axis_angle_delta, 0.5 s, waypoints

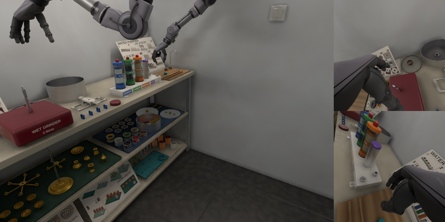R 242 -481 946, 0 0 -100, 95 31 0, 39, tips 15 20 124, 23 74 125, 5 74 125, -11 40 66, -27 38 59. L 553 285 1184, 0 0 -100, -100 0 0, 96, tips 15 12 123, 26 -105 124, 5 -106 125, -16 -106 122, -40 -102 103. Base. Camera -79 1014 1252, 17 -89 -42, -98 -17 -3

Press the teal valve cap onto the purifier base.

right position: -2.8 -6.5 -6.5; rotation: -0.02 -0.05 1.00 1.7; gripper: 4.0; thumb: 0.0 0.0 0.0; index: 0.0 0.0 0.0; middle: 0.0 0.0 0.0; ring: 0.0 0.0 0.0; little: 0.0 0.0 0.0
left position: 0.0 0.0 0.0
base: 0.0 0.0 0.0
